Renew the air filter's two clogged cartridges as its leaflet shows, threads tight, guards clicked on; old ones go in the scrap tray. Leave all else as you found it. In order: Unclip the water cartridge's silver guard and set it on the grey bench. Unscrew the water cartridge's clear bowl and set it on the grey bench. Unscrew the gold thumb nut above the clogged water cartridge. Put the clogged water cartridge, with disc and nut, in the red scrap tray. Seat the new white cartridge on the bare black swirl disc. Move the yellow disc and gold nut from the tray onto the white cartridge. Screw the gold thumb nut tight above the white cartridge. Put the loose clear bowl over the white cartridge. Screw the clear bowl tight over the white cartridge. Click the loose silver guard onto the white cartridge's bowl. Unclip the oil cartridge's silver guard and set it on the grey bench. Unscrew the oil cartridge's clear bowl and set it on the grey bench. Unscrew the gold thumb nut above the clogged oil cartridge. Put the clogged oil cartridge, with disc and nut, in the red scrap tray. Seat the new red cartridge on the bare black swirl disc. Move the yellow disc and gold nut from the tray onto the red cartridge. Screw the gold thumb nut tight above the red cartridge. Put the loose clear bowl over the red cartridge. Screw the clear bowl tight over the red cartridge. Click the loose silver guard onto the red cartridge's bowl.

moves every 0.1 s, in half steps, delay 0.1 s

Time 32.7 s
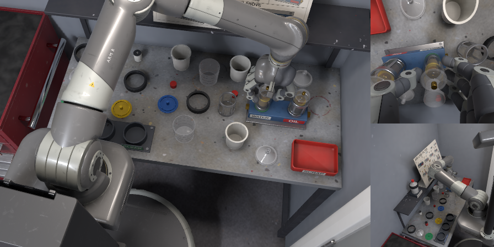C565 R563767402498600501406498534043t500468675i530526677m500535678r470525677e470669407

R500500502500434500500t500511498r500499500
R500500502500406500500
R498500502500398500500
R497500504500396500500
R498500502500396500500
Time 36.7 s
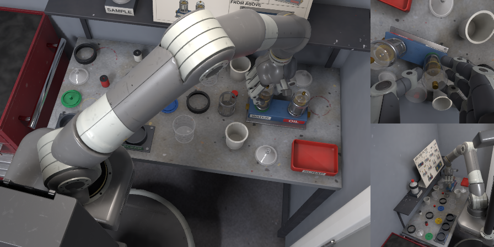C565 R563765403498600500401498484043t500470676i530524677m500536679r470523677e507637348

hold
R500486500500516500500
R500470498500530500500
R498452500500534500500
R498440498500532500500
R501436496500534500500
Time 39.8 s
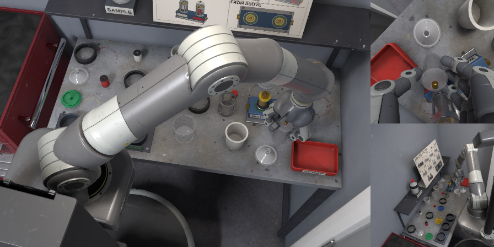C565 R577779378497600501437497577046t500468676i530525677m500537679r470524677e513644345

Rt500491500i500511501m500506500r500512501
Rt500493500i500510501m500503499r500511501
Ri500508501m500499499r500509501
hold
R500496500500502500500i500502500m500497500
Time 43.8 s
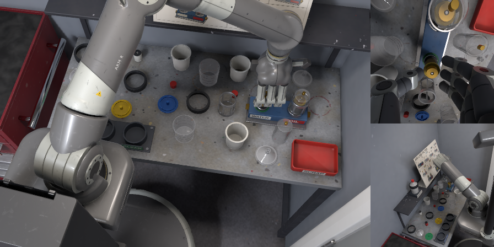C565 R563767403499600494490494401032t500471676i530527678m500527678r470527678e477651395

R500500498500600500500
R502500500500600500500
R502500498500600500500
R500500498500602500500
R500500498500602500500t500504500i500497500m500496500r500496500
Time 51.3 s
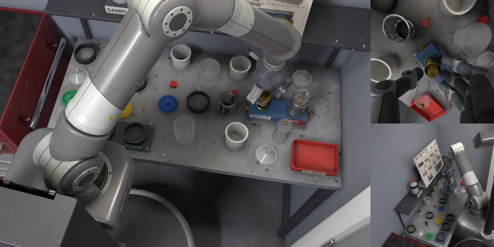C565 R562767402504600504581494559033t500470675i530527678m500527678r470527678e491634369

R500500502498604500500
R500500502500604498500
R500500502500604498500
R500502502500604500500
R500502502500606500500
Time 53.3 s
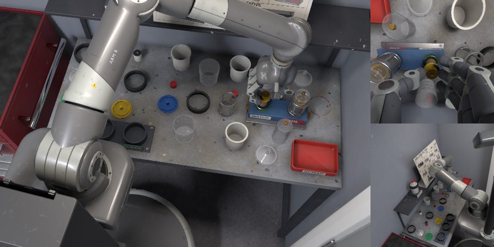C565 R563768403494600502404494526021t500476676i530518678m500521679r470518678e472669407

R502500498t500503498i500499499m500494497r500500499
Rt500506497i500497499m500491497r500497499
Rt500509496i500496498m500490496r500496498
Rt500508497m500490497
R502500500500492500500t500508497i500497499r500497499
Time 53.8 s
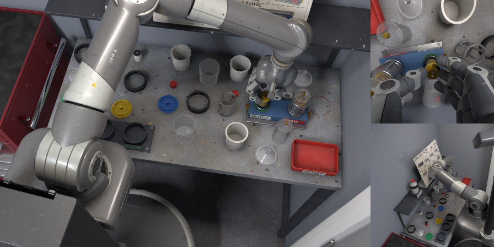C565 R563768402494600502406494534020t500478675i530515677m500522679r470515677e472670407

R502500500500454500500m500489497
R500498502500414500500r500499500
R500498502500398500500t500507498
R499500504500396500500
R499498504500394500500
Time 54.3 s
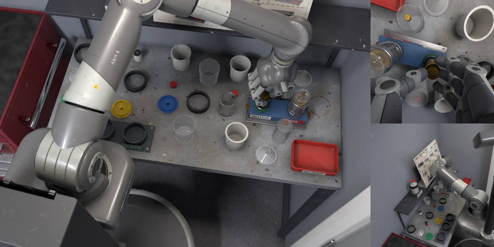C565 R563768403494600499402494481020t500479675i530512676m500522679r470513676e475664404

R497498504500394500500
R497500504500396500500
R496500501500396500500
R496498501500396500500
R494500501502396500500
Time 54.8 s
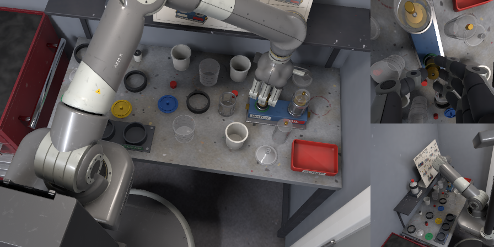C565 R563768403497600494465493407020t500479675i530512676m500522679r470513676e477654397

R494500499502396500500
R494500499500394500500m500488496
R494500499500394500500
R494500497500396500500
R494500497500396500500
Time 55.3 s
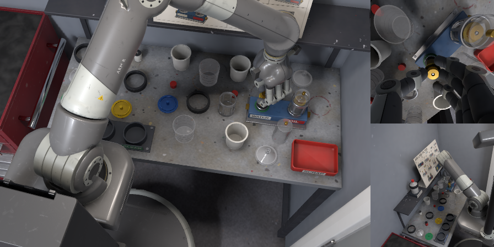C565 R562768403504600495561494421020t500479675i530512676m500522679r470513676e480644388

R495500495500396502500
R495500495500396502500
R497500493500396502500
R497500493500396502500
R499500494502396502500
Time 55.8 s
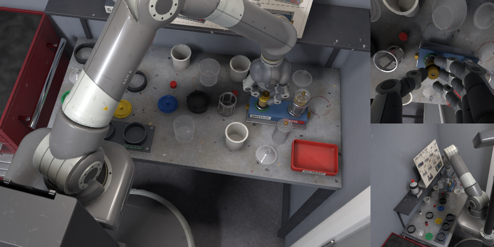C565 R562767403506600500599494510020t500479675i530512676m500522679r470513676e486636376

R499500494502396502500
R499500494500396500500
R501500494500396500500
R501500494500396502500
R503500496500394502500
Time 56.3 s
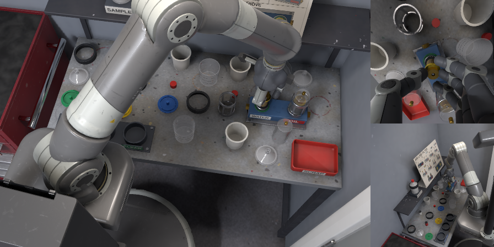C565 R562767402504600505545494589020t500479675i530512676m500522679r470513676e495633363

R503500496500396502500
R502500498500396500500
R504500499500396500500
R502500500500396500500
R502500500500394500500
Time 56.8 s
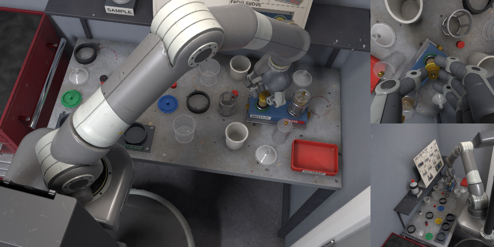C565 R563767402497600505448494585020t500479675i530512676m500522679r470513676e503636353

R502500502500394500500
R502500502500396500500
R502500502500396500500
R500500502500402500500t500505498m500490497
R498500502500440500500t500502499m500496499
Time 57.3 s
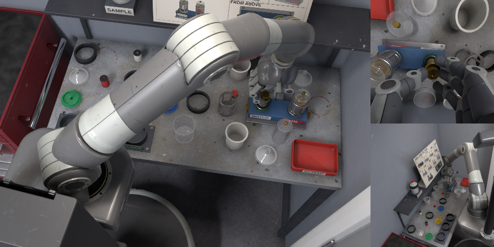C565 R563767403494600501400494501020t500479675i530512676m500522679r470513676e509640347

R496500501500480500500t500499500i500501500m500501500r500501500
Rt500498500i500503500m500502500r500503500
R498500500t500497500i500504500m500504500r500504500
Rt500496500i500505500m500505500r500505500
Rt500493500i500510501m500504499r500510501
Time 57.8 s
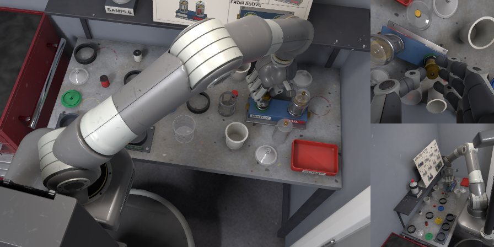C565 R563767403494600499404494474025t500476675i530514676m500524679r470515676e510641346

Ri500510501r500509501
Rt500498500i500508501m500500499r500508501
Ri500505501r500504501
hold
R500498500500508500500r500501501
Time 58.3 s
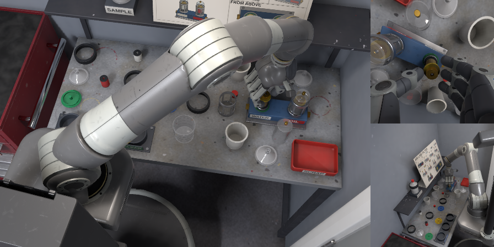C565 R563767403494600499404494474033t500471675i530525677m500527678r470526677e510641346

R500498500500544500500
R498500498500584500500e482488519
R498500498500602500500
R498500500500606500500
R500500498500606500500
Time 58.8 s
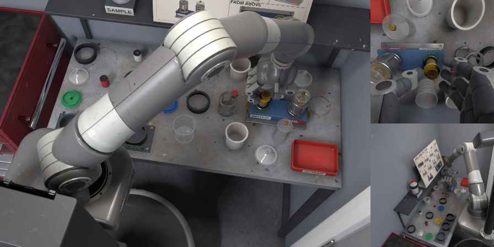C565 R563767403494600502404494527033t500471675i530527678m500527678r470527678e507639349

R500500498500604500500
R498498500500604500500
R496500499500604500500
R496500499500606500500
R498500500500606500500
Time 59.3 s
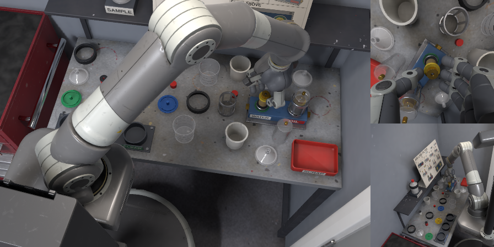C565 R562767402499600506473494596033t500471675i530527678m500527678r470527678e501635356

R498498500500604500500
R498500500500604502500
R500500502500604500500
R500500502498604500500
R498500502498604500500
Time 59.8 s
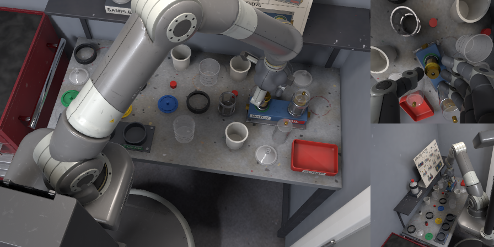C565 R562767402504600505567494574033t500471675i530527678m500527678r470527678e492634366

R498500502500606500500
R500500502500606500500
R500500502500604500500
R500500502498604500500
R500500502498604500500
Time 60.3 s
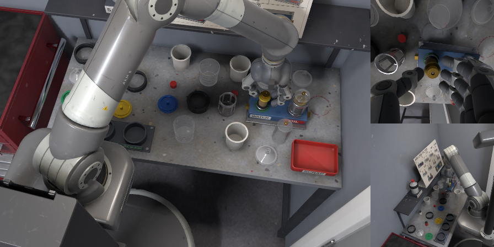C565 R562767403505600499598495482033t500471675i530527678m500527678r470527678e484637379

R502502502500604500500
R502502500500604498500
R502500500498604500500
R502498502500604500500
R502500500500604500500
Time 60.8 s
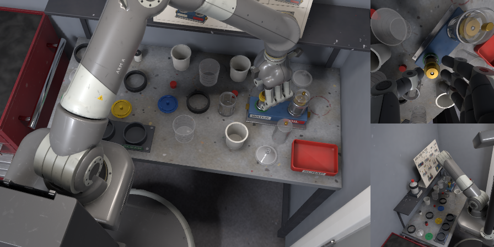C565 R562767403502600494537494407033t500471675i530527678m500527678r470527678e479646391

R502502498500604500500
R502502498500606500500
R500500500500604500500
R500500500500604500500
R500500498500604500500
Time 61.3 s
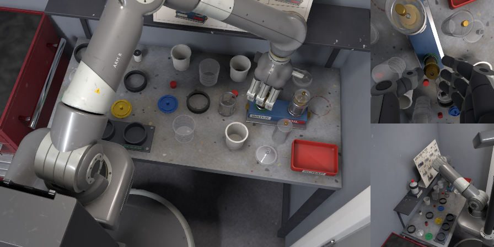C565 R563767403496600496440494420033t500471675i530527678m500527678r470527678e476656399

R500502498500604500500
R500502498500604500500t500503500i500497500m500496500r500496500
R501500496500604500500t500511500i500489500m500488500r500488500
R500500498500598500500i500489500
R502500498500560500500t500501500i500499500m500499500r500499500
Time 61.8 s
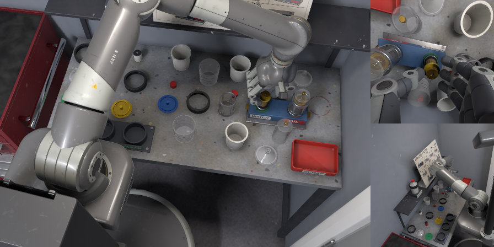C565 R563767403494600501400494508026t500474675i530524678m500523678r470523678e473667406

R502500498500520500500t500503498i500502499m500498498r500501499
Rt500506497i500501499m500495497r500500498
Rt500508497i500498499m500494497r500497498
Rt500508497i500496499m500492497r500496499
Rt500507498
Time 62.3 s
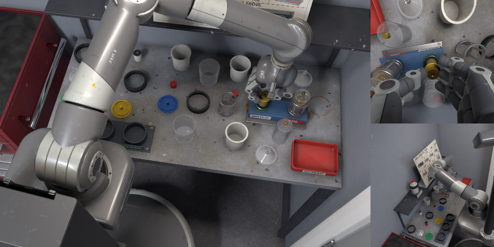C565 R563767402495600502406494535021t500478675i530520677m500523678r470518677e472670407

R500498500500492500500m500491498
R500498500500454500500
R500500502500414500500t500507498i500499500
R500498502500398500500m500490497r500499500
R499498504500396500500i500499500
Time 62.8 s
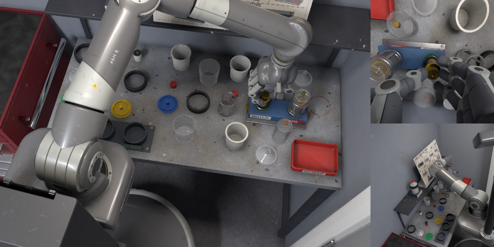C565 R563767403494600500400494501020t500479675i530516676m500523678r470515676e474666405

R497500504500394500500
R497500504500394500500
R496498501500396500500
R496498501500396500500
R496500501500394500500
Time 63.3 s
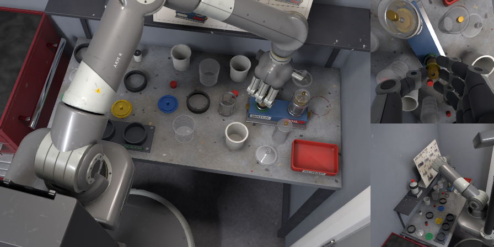C565 R563767403496600495446494416020t500479675i530516676m500522678r470514676e477656398

R494500501500394500500
R494500499500396500500
R494500499500396500500
R494500497500396500500
R494500497500396500500
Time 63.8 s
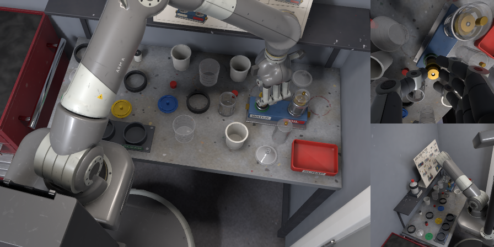C565 R562767403502600494544494410020t500479675i530516676m500523678r470514676e479645390

R495500495500396500500
R495500495500396500500
R497500495500396502500
R497500493500394502500
R499500494500394500500
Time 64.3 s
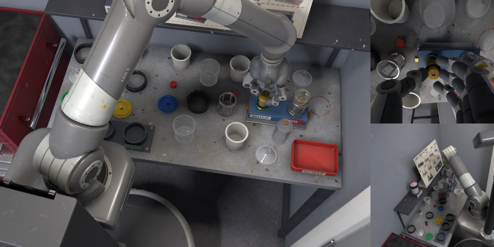C565 R562767403506600499599494489020t500480675i530516676m500523679r470514676e484637378

R499500494500396500500
R501500494500396502500
R501500496500396502500i500499500m500488497r500499500
R503500496500396502500
R503500496500396502500
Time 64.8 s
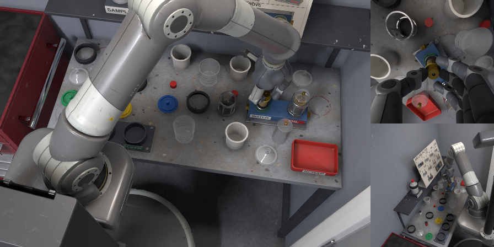C565 R562767402504600504561494579020t500480675i530515676m500523679r470514676e493633365

R503500496502396500500
R502500498502394500500
R502500498500394500500
R504500501498396500500
R502500500500396500500
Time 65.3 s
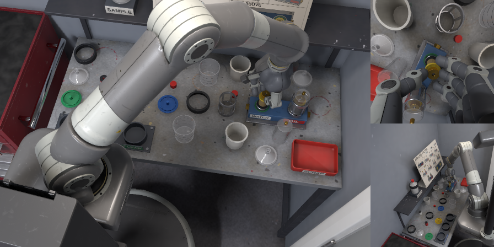C565 R563767402498600506466494594020t500480675i530515676m500523679r470513676e502635354

R502500502500396502500
R502500502500396500500
R502500502500394500500e516512489
R499500504500394500500
R499500504500402500500t500506498m500491497
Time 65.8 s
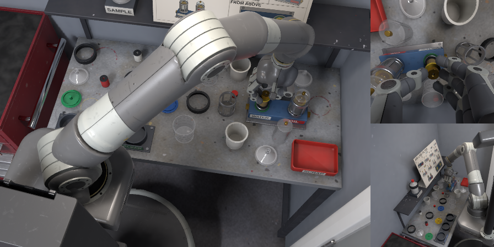C565 R563767402494600502402494521020t500480675i530515676m500523679r470513676e508639349

R498500502500440500500t500502499m500497499
R496500499500480500500t500499500i500501500m500501500r500501500
Rt500498500i500503500m500502500r500503500
Rt500497500i500504500m500504500r500504500
Rt500497500i500505500m500505500r500505500
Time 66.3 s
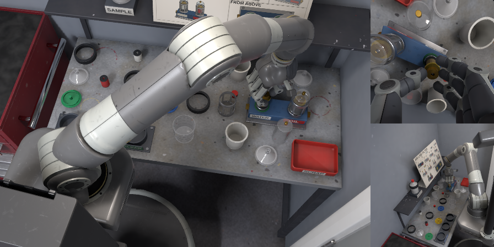C565 R563767403494600499404494474023t500477675i530515676m500524679r470514676e510641347

Rt500494500i500508501r500510501
Rt500493500i500508501m500501499
Rt500496500i500506501r500507501
R500500500500508500500t500499500r500504501
R500500500500546500500i500502501
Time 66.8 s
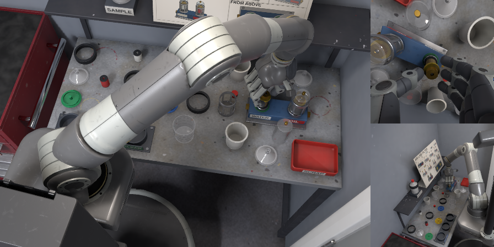C565 R563767403494600499404494474034t500470675i530525677m500527678r470524677e510640347

R500498498500584500500
R498498498500602500500
R498500498500604500500
R500500498500604500500
R498500500500606500500
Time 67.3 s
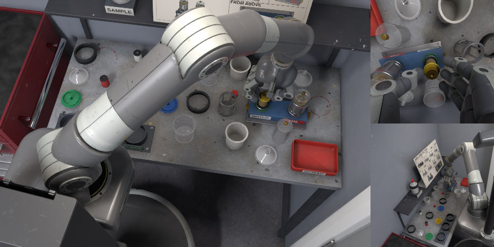C565 R563767402494600503412494546033t500471675i530527678m500527678r470526678e506638350

R498498500500606500500
R498498500500604500500
R498500498498604500500
R498500500498604500500
R498500502500604500500
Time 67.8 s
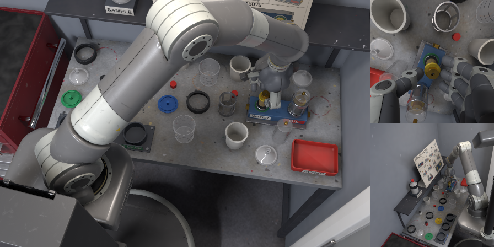C565 R562767402499600506493494600033t500471675i530527678m500527678r470526678e499634357

R498500500500604500500
R498500500500606500500
R498500502500606500500
R498500502498604500500
R500500502498604500500
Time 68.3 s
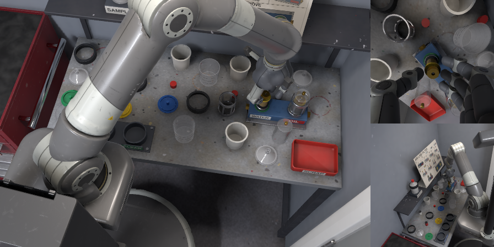C565 R562767402504600504581494558033t500471675i530527678m500527678r470526678e491634368

R499500504500604498500
R500500502500604498500
R500500502500604500500
R500500502500604500500
R500502502498604500500
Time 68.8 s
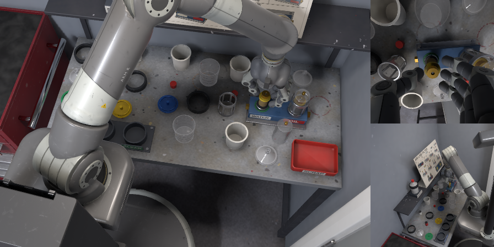C565 R562767403506600498593494463033t500471675i530527678m500527678r470526678e483638381

R502500502500604500500
R502500500500604500500
R502500498500606500500
R502500500500606500500
R502500500500604500500
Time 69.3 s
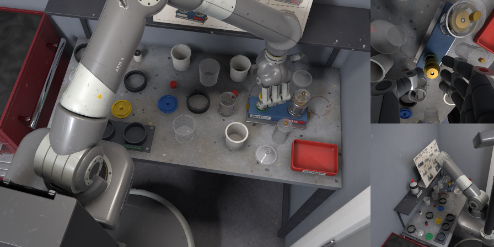C565 R562767403501600494517494402033t500471675i530527678m500527678r470527678e478648392

R502500500500604500500
R500502498500604500500
R500502498500604500500
R502500498500604500500
R502500498500604500500
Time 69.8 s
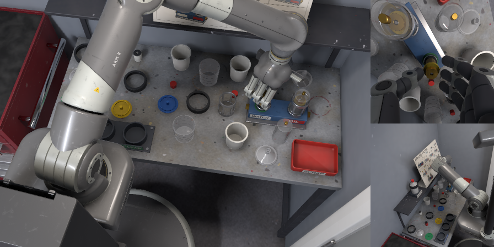C565 R562767403496600496426494434033t500471675i530527678m500527678r470527678e475658400

R500500498500604500500t500503500i500496500m500496500r500496500
R498500498500604500500t500511500i500488500m500488500r500488500
R500500498500596500500r500489500
R502502498500560500500t500501500i500499500m500499500r500499500
R502502498t500502498i500501499m500498498r500502499
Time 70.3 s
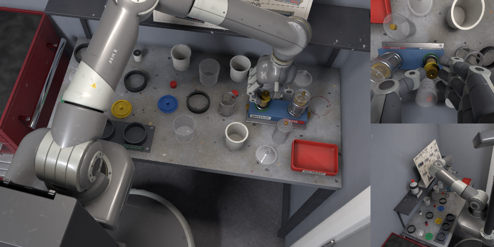C565 R563767403495600502403494526021t500477676i530518678m500521679r470518678e472668406

Rt500506497i500500499m500495497r500501499
R502500498500500500500t500508497i500498499r500498499
Rt500508498i500496499m500493498r500496499e500506502
Rm500492498
Rm500491497r500497499
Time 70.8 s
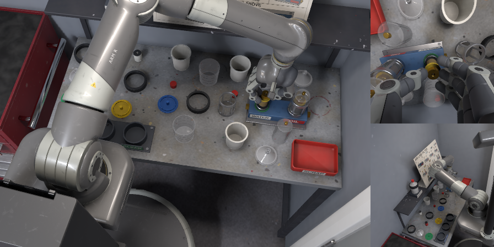C565 R563767402495600502406494534020t500479674i530517677m500523678r470518677e472670407

Rt500507498i500498500m500490498
Rr500498500
R500500500500474500500
R500500502500432500500t500507498i500499500m500489497
R500500502500404500500
R499500504500394500500
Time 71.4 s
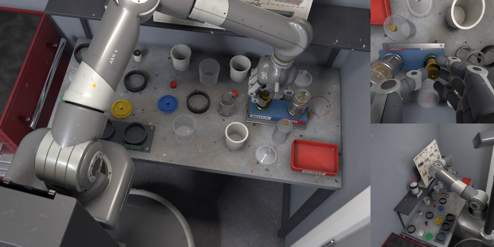C565 R563767403494600501401494510020t500480675i530514677m500523679r470514676e473667406

R497500504500394500500
R497500504500394500500
R495500503500394500500t500509497i500499500m500489497r500499500
R496500501500394500500
R496500501500394500500
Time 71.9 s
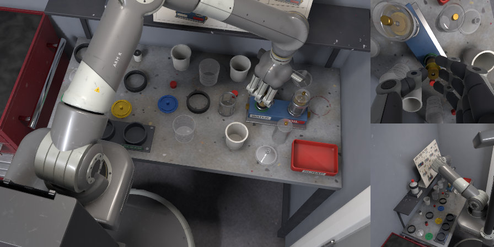C565 R563767403496600496439494421020t500479675i530514677m500523679r470514676e476657399

R494500501500394500500
R494500499500394500500
R494500497500394500500
R494500497500396500500
R494500497500396500500
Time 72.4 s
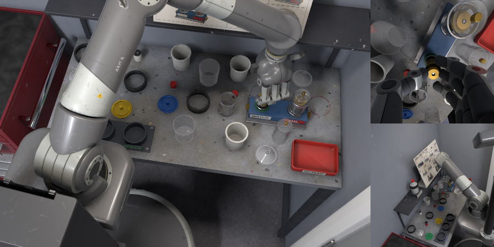C565 R562767404502600494537494407019t500480675i530513677m500523679r470513676e478646391

R495500495500394500500
R497500493500394500500
R497500493500394502500m500487496r500499500
R497500493500394502500
R499502494500394500500
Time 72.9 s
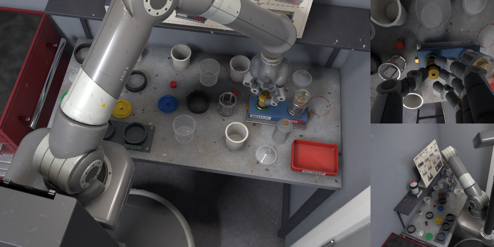C565 R562767403506600499598494483019t500480675i530513677m500523679r470513676e484637379

R499500494500396500500
R501500494500396502500
R503502494500394502500
R503500496500394502500
R503500496500394502500
